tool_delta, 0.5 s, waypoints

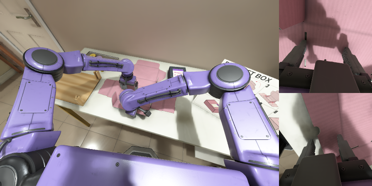R -24 587 263, 9 98 20, 34 -22 91, 58. L -73 602 441, 0 100 0, 96 0 -29, 94. Base. Head 7 56. Camera 617, 0 83 56, 100 0 0

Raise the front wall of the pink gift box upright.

R501502505497503493500 L499498509501500501501 B500500500
